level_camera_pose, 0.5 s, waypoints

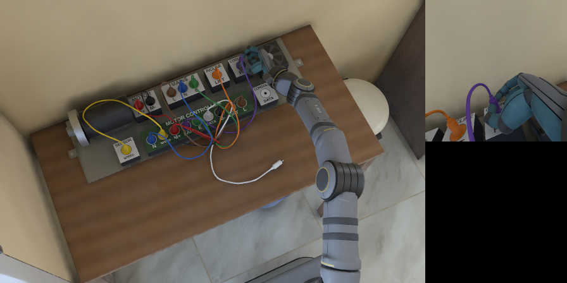R 62 1355 751, -89 43 15, 16 -3 99, 3, tips 16 28 91, 15 49 92, 6 38 53. Base. Camera 1424, -1 94 35, 100 1 0
R515839438411543515516497599003t500500500i500500500m500500500 B500500500

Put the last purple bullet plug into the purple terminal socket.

R515840438411543515516497599000t500509496i502491495
